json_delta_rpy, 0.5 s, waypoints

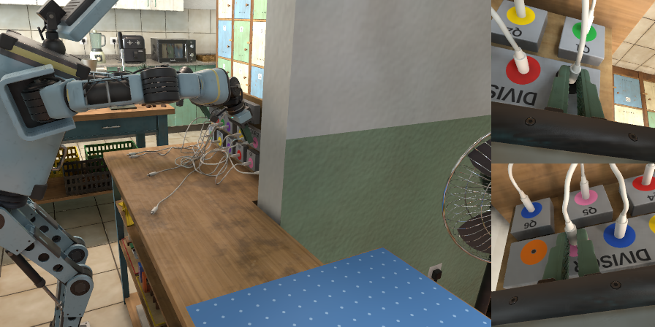R 696 -269 163, 43 1 -90, -1 100 1, 11. L 704 150 155, 53 0 -85, 0 100 -1, 11. Base. Camera 62 -1471 568, 43 83 -35, 89 -45 3

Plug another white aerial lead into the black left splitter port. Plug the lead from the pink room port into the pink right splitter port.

{"right": {"position": {"x": 6.6, "y": -1.1, "z": -2.7}, "rotation": {"roll": 0.0, "pitch": 0.1, "yaw": 0.0}, "grip": 0.00}, "left": {"position": {"x": -4.5, "y": 0.2, "z": -0.2}, "rotation": {"roll": -0.3, "pitch": -1.8, "yaw": 0.0}, "grip": 0.00}, "base": {"forward": 0.8, "left": -0.1, "turn_left": -0.1}}
